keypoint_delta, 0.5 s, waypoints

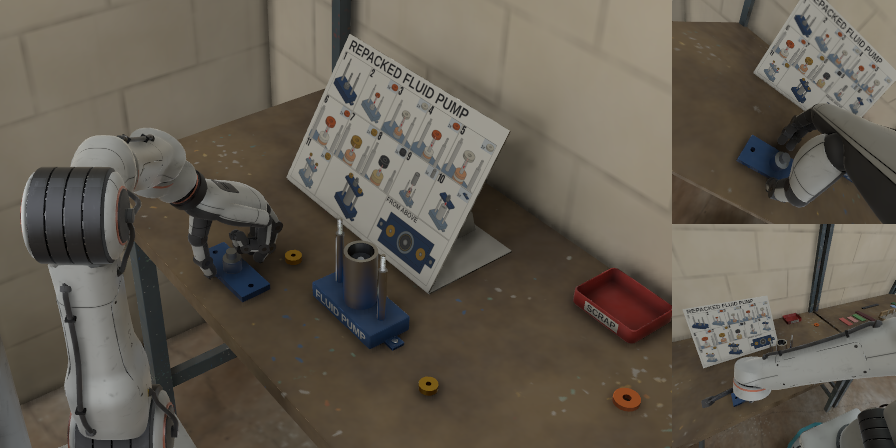R -173 1070 1319, 0 100 0, 82 0 58, 67, tips 22 22 176, 34 110 178, 9 110 178, -14 57 92, -30 56 84. Base. Camera 1104, 0 60 80, 100 0 0

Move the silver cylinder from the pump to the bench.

R500473500497500497505500502t500500500i500500500m500500500r500500502l501500501 B500500500
